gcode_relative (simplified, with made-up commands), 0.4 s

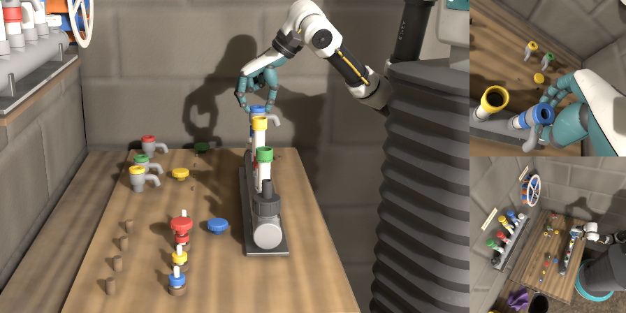R 347 -310 210, -2 -1 -100, 83 -56 -1, 27, tips 14 25 124, 24 67 125, 6 67 125, -10 42 56, -22 42 51. Base. Camera 937 871 552, -39 -86 -33, -91 41 0

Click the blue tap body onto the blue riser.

G91 G1 X-0.7 Y0.1 Z-14.5 A0.0 B0.0 C0.0 S11.5
M100 (thumb) -0.6 -2.9 2.8
M100 (index) 0.4 0.9 0.7
M100 (middle) -0.1 0.2 0.6
M100 (ring) -0.9 1.0 -0.9
